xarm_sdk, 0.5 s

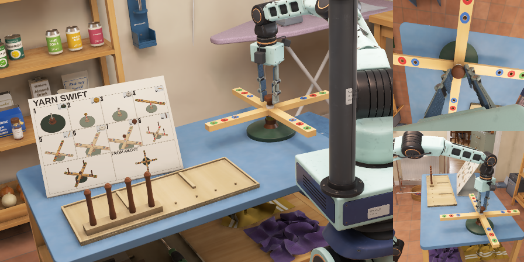R 699 1 953, 1 -1 -100, -84 -55 0, 36. Camera -1073 648 1677, 89 -19 -40, -25 -96 -9
arm.set_servo_cartesian([699.0, 1.1, 953.1, -179.9, -0.4, -56.8])
arm.set_gripper_position(219)

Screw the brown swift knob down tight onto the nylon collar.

arm.set_servo_cartesian([698.2, 1.2, 953.0, -179.6, -0.3, -120.0])
arm.set_gripper_position(0)
